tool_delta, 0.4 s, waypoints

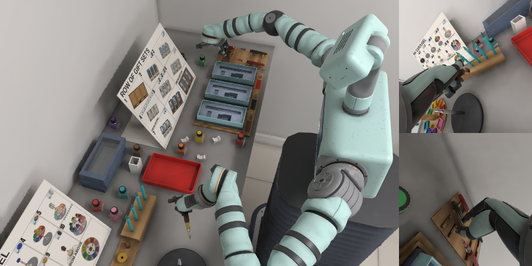R 118 1103 1315, 35 93 -9, 26 0 97, 3, tips 13 29 104, 13 50 105, 6 37 54. L -41 995 460, 0 100 0, 98 0 18, 0, tips 45 -84 66, 20 -39 47, 4 -38 45. Base. Camera 1142, 0 79 61, 100 0 0

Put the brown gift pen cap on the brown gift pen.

R474481446500499500498t501512496i502488496m500500499 L515507498502488511500i500498499m500497499 B500500499
